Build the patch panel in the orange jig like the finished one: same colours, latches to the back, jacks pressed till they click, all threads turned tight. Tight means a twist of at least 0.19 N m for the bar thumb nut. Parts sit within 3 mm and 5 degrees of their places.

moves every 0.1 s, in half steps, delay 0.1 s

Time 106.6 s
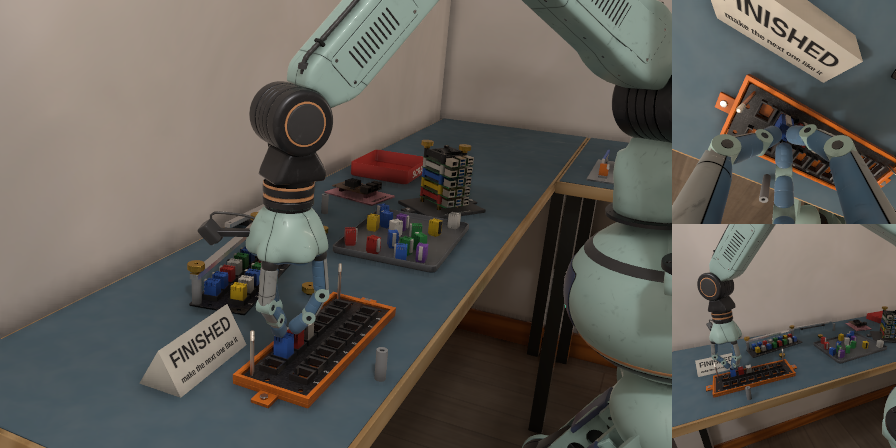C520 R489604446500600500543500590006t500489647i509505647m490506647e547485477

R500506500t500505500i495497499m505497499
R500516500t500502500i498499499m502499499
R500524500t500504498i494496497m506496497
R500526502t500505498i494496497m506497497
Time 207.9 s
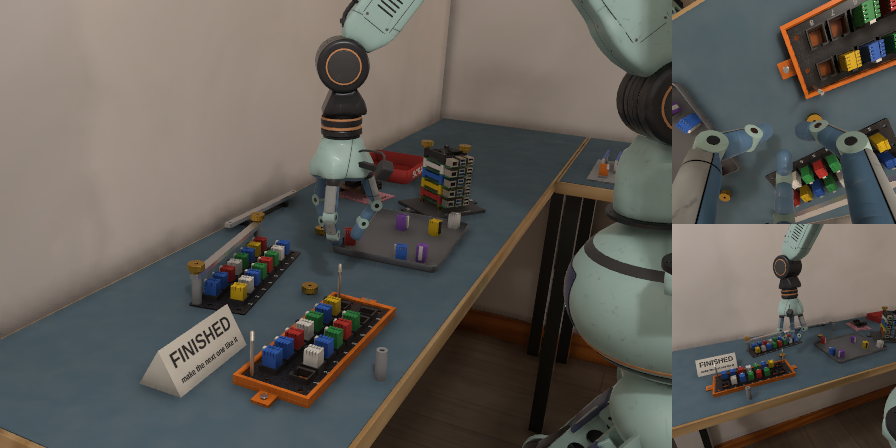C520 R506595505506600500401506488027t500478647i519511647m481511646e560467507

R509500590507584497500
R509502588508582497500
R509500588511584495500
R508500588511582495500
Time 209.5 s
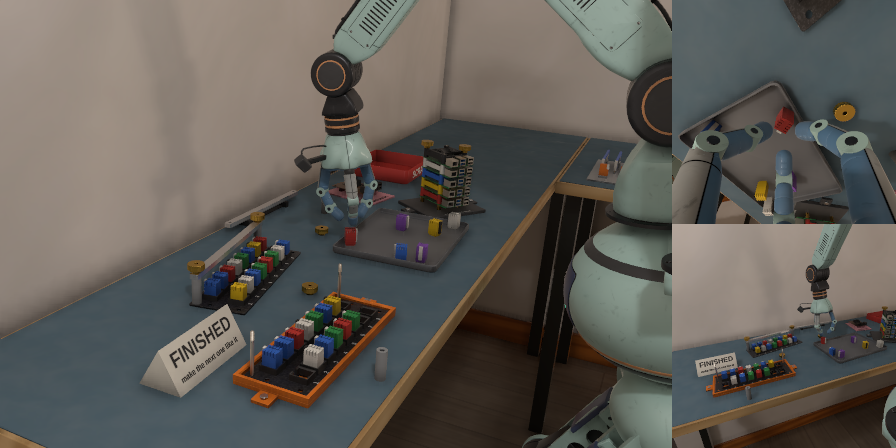C520 R511603549515599502487500599028t500478647i519511647m481511646e555476528

R502530500500504500500
R500530500
R500524500
R500516500t500505500i496497500m504498500
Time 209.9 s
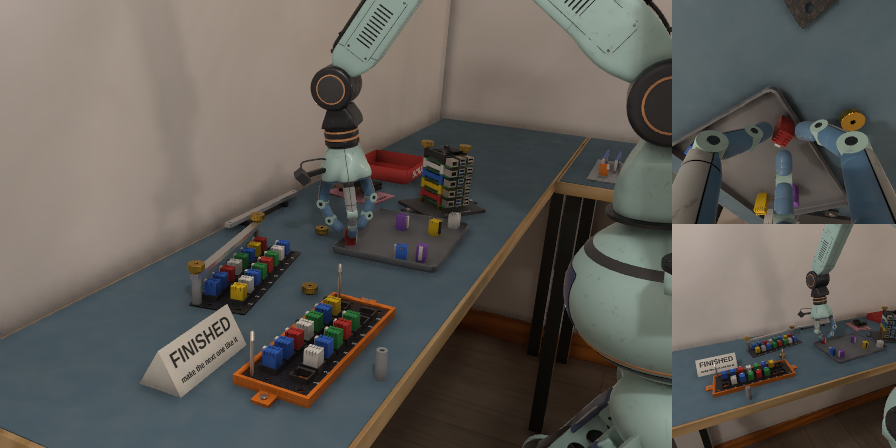C520 R511610549515599501489500599028t500478647i519511647m481511646e553479530

R500508500
Rt500505500i495497500m504498500
Rt500505500i499500500m504498500
Rt500502499i497498498m502498499
Rt500505497i493496496m506496496
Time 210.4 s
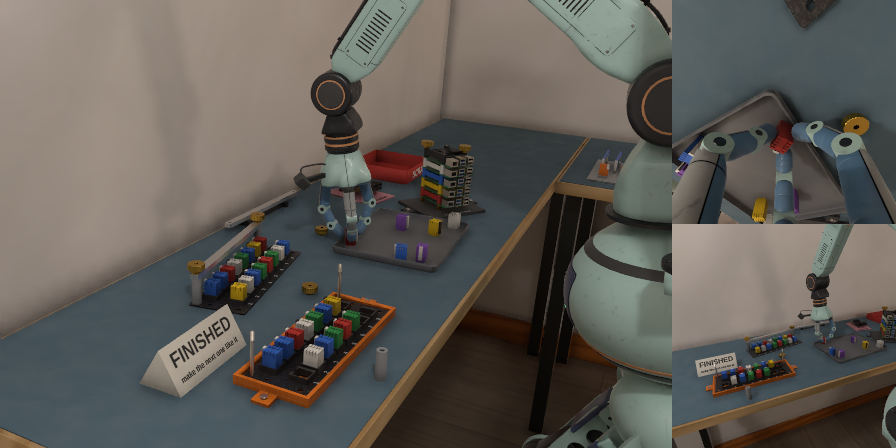C520 R511611549515599501489500599020t500483647i516509647m484509647e552480530

R500496500t500506496i490494495m508495495
R500474500t500505498i493496497m506496497
R500448498500496502500
R500430488498476502500m506497498
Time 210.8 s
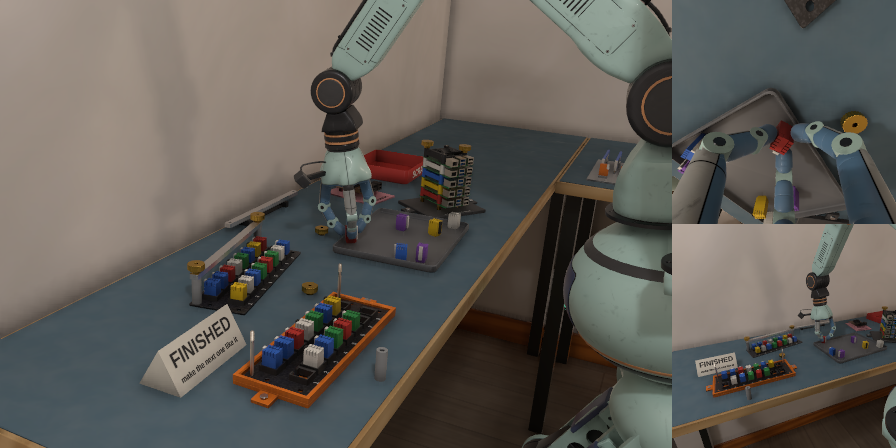C520 R511609550515599501489500599018t500484646i515508646m485509646e553479530

R499424476495454503500
R497438453493434505500
R498460433491420505500t500506497i492495496m508496496
R495480421493414505500t500507497i491495496
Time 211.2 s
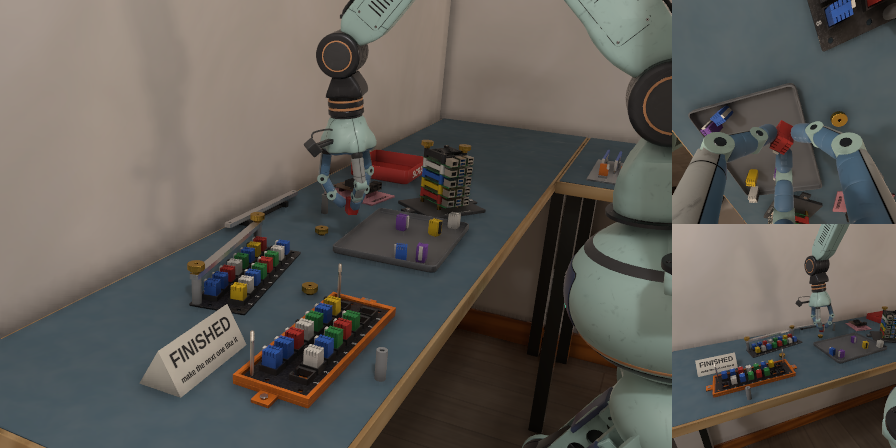C520 R511594544511599502459502591018t500483646i515508646m485509646e561469524

R494492414493412505500m509495496
R494498412495412505500
R494500414495412505500
R496500415497414504500i491494495
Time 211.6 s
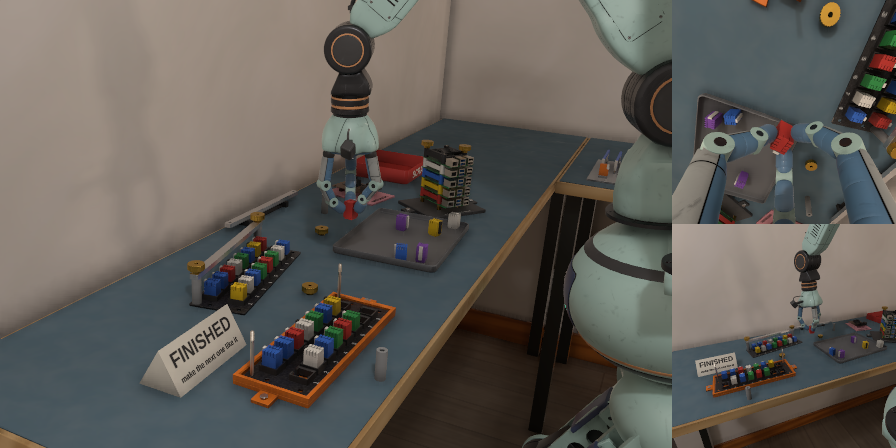C520 R509591526505600504412503547018t500484646i515508646m485509646e564465516

R496500415499414504500
R494500414499414504500
R494500414501414504500
R496500415503412505500
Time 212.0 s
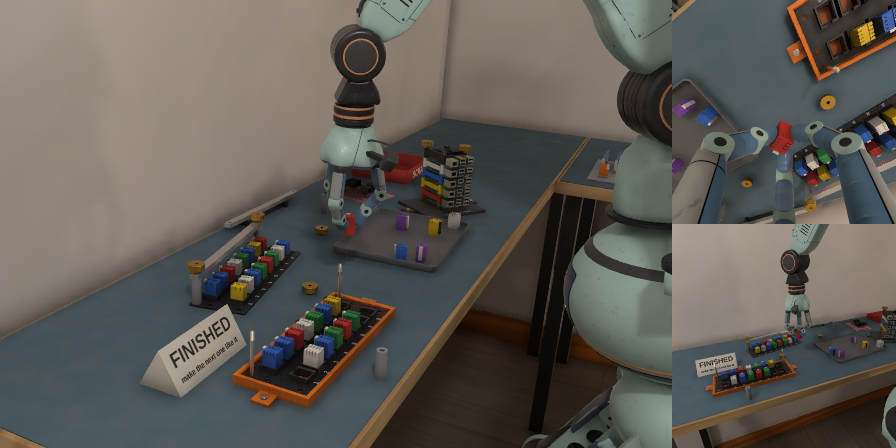C520 R508591507500600504401500483018t500484646i515508646m485509646e565463508

R496500413503412505500
R494502414503414505500
R496508419505418505500
R496536445506442503500
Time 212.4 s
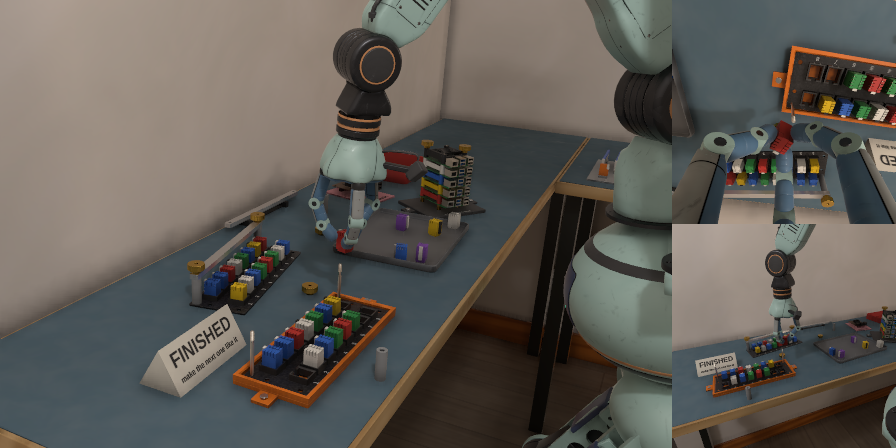C520 R507592489493600505432499426018t500484646i515508646m485509646e565463500

R499566476502470500500
R499570494500488500500
R500554500
R502530500
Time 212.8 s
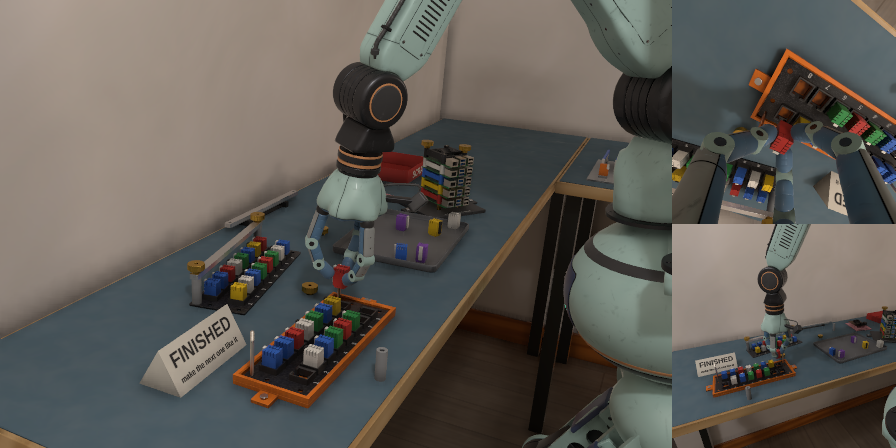C520 R506603481491599505457501410018t500484646i515508646m485509646e558469495

hold
hold
hold
R500502500
R500506500
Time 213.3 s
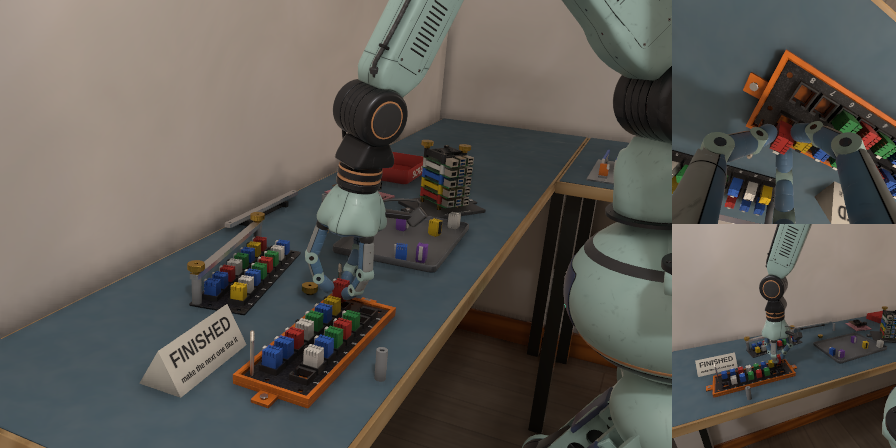C520 R506607481491599505457501410018t500484646i515508646m485509646e556471494

R500512500i491496496
R500514500
R500514500
R500512500
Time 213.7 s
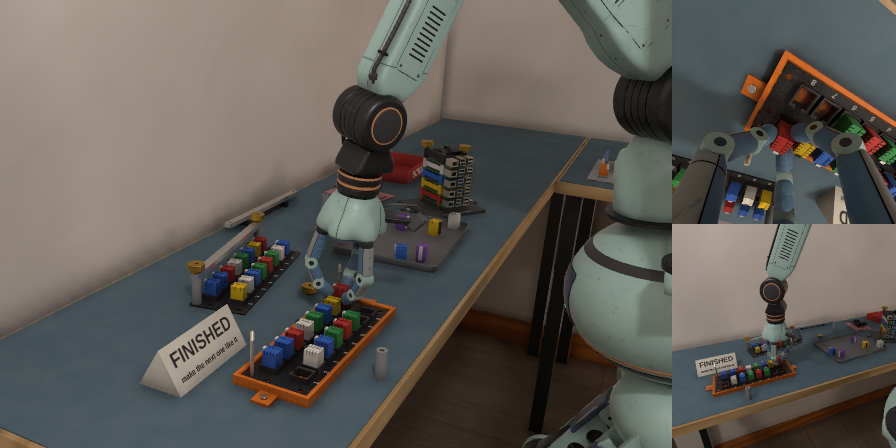C520 R507609481491599505457501410018t500484646i515508646m485509646e554472494

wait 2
R500504500t500505498i493496497m507496497
R500502500t500502499i498499499m502499499
Rt500499500i501501500m499501500
R500498500t500497500i503502500m497502500
R502484500t500497500
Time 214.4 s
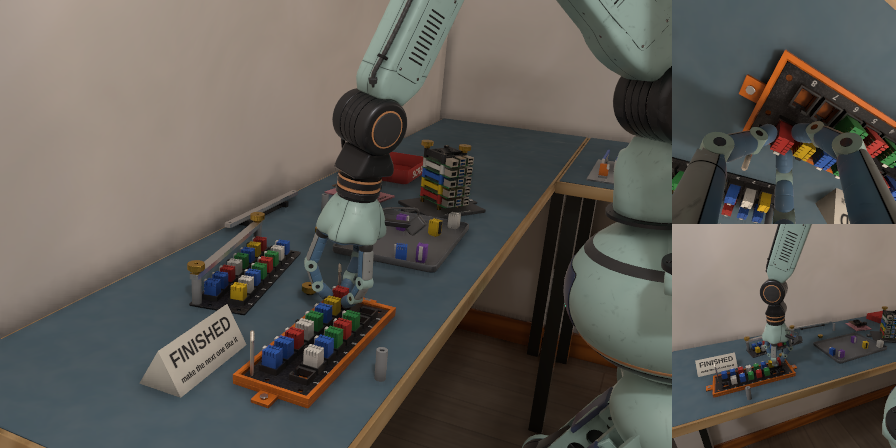C520 R506610481490599505457501410019t500483646i515509646m484509646e554473494

R502470500
R500470502495500489500t500498500
R497480504491500480500t500504500i496498500m503498500
R496492501492500487500
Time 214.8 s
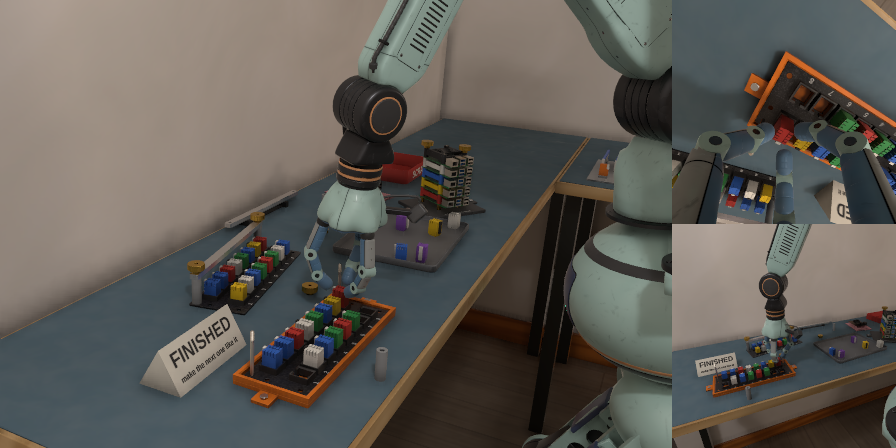C520 R507605481494600504457501410025t500480646i518510646m482511646e556470495

R496500499497500495500i496497500m503498500
R500502500t500504500i496497500m504498500
Rt500504500i496497500m504498500
Rt500504500i496498500m504498500
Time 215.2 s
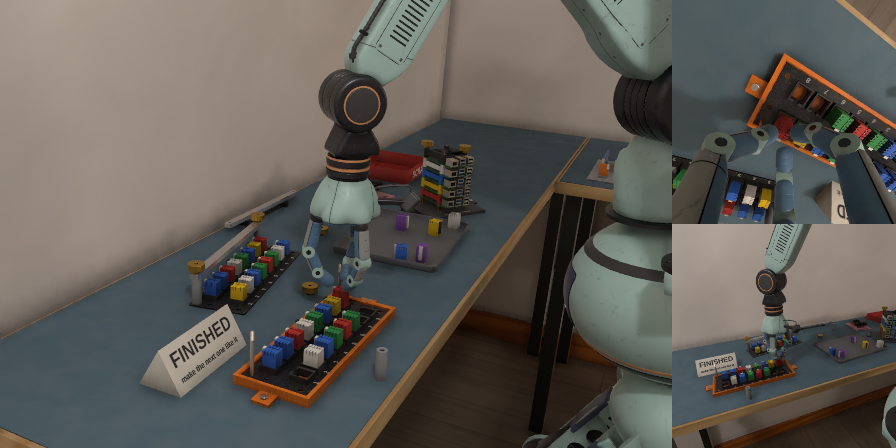C520 R507604481500600500457500410016t500485646i513508647m486509646e555471496

Rt500504500i495498500m504497500
R500502500t500504500i495498500m504497500
R500506500t500504500i495497500m504497500
R500516500t500504500i495497500m504498500
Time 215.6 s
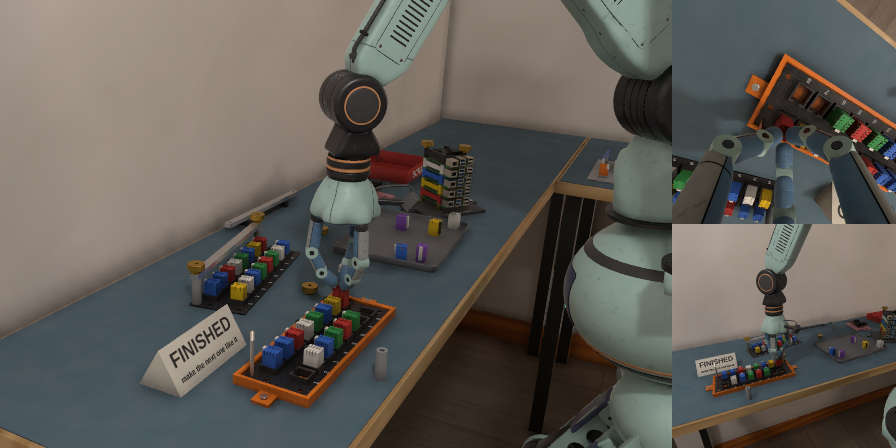C520 R507604481500600500457500410005t500490646i508505647m490506647e555471496

R500524500t500504500m504498500
R500526500t500504500m504498500
R500524500t500510495i488493492m512494493
R502524500t500520487i477487482m523488483
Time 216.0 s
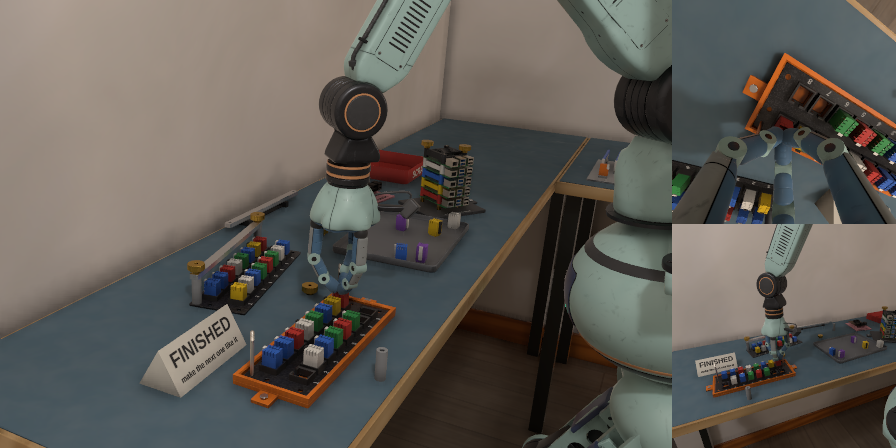C520 R506606481499600500457500410000t500491648i505503647m493503647e554472496

Rt500528480i469482471m531483472
Rt500527481i470483472
Ri470483473m529484474
R500516498t500524484i473484477m527486478
R500490498t500520487i476487481m523488482
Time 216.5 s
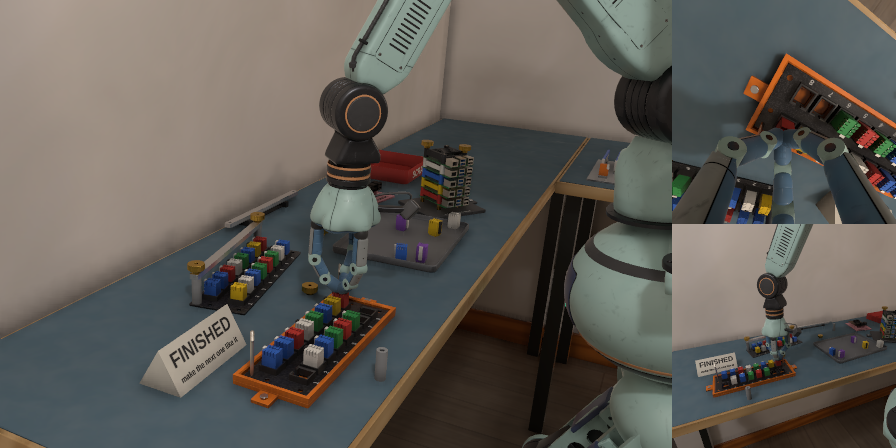C520 R507607482499600501457500410000t500493646i504502645m494502645e554472496

R500458500t500519488i478488483m522489484
R506420511t500511492i486492489m514494490
R520404529t500497498i502501498m499502498
R538422560500502500500t500487500i513508501m488508501
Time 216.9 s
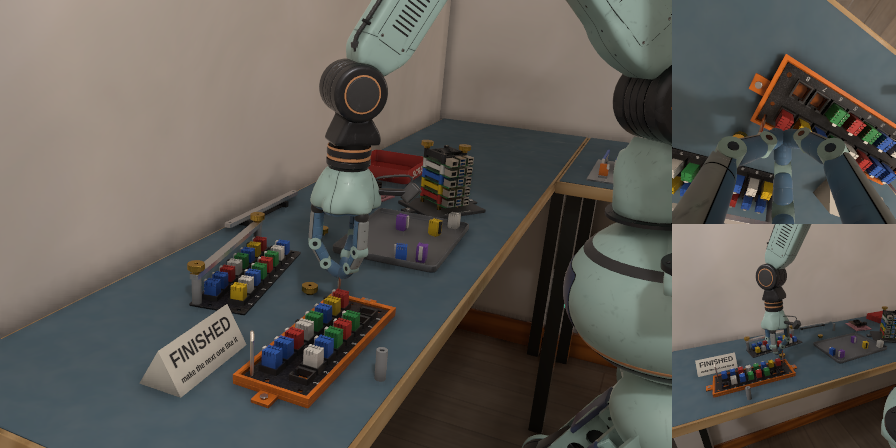C520 R507598482500600501457500410000t500493646i504502646m494502645e559467497

R550450588502504498500t500487501i514509502m488509502
R556476601i512507502
R561492606504502499500
R563500608m498501500
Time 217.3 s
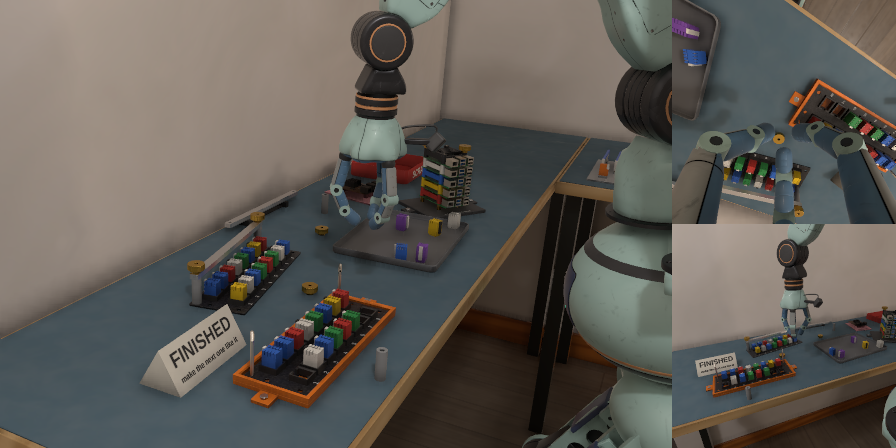C520 R517586499500600501455501411024t500480647i517510647m483510646e574457506

R563502608504504501500t500499500
R561502608
R563500610504502499500
R563500610504502499500
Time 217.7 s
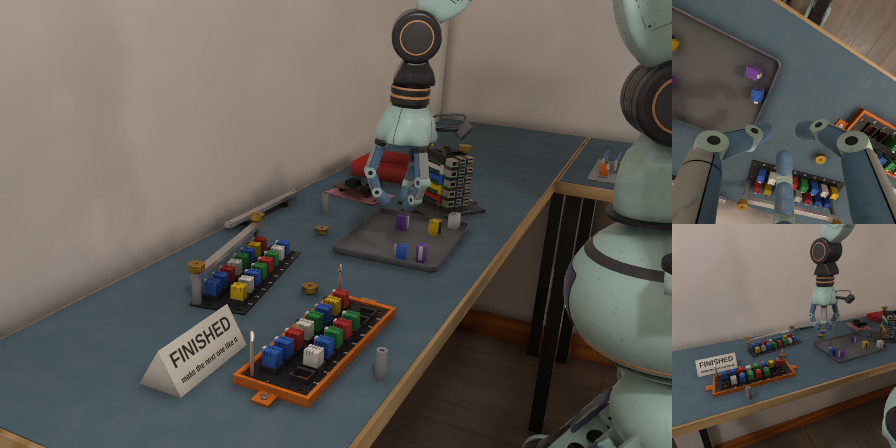C520 R531586522499600502453501412028t500478647i519511647m481511647e583453513

R563502608504504499500
R563502610
R563502610504502499500
R563502610506502499500
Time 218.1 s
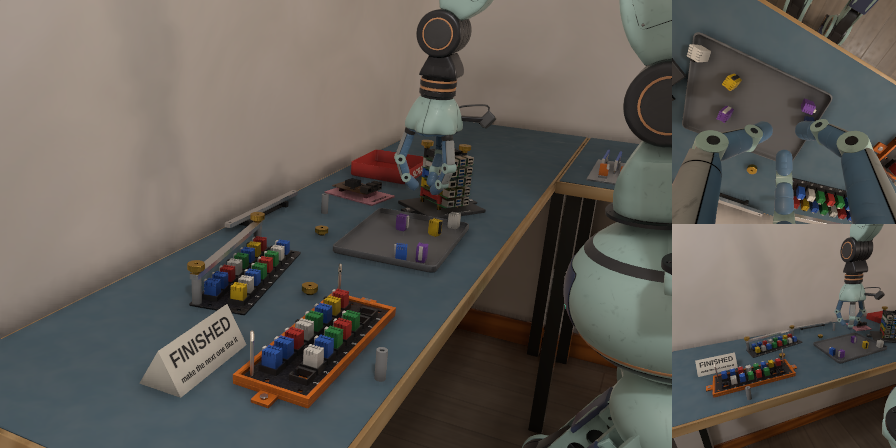C520 R544585546499600503452502412028t500478647i519511647m481511647e589452519

R563502610506504499500
R561510606
R557522597504502499500
R535550564
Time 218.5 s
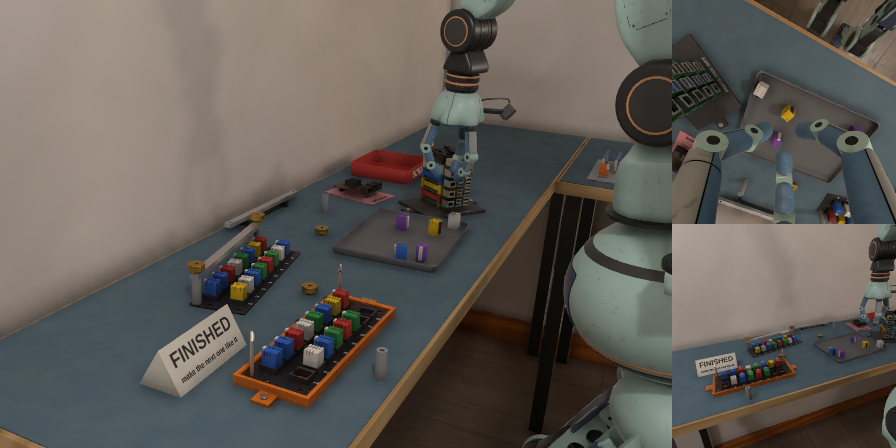C520 R558586569499600505450504414028t500478647i519511647m481511647e591453526

R514574526
R503574507
R500554500
R500530498
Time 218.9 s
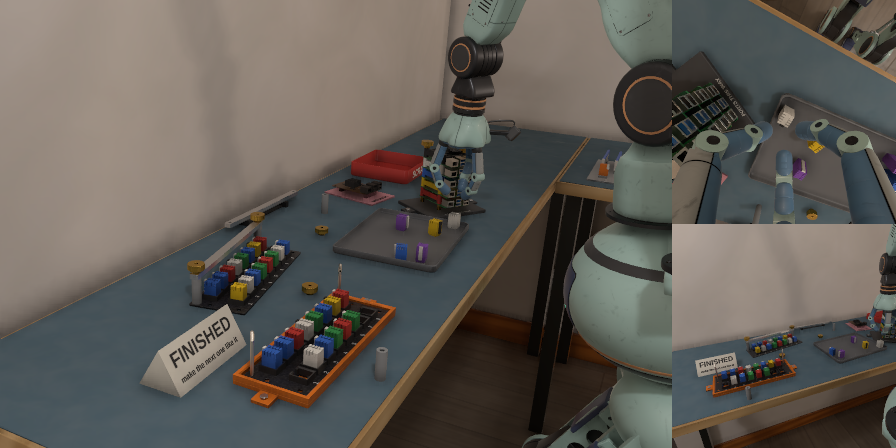C520 R562599577500600506450505414028t500478647i519511647m481511646e585460538

hold
R500502500
hold
hold
hold
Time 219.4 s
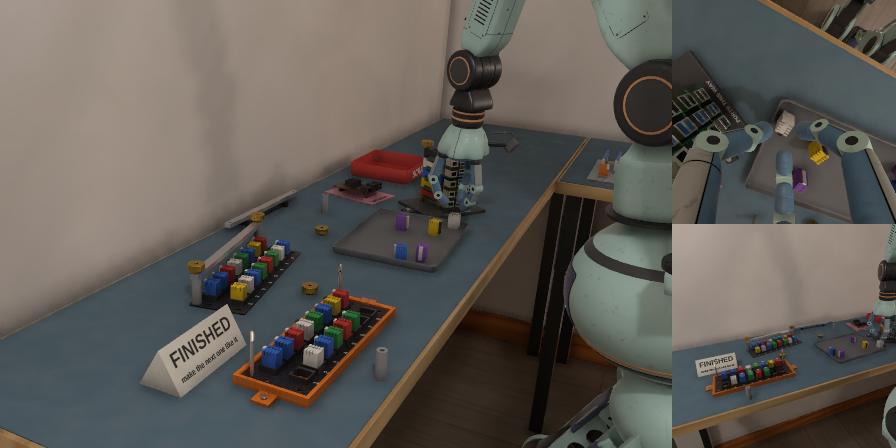C520 R562603577500600507450506414028t500478647i519511647m481511646e583462541

R500512500500502500500
R498524500
R498530500
R498528500
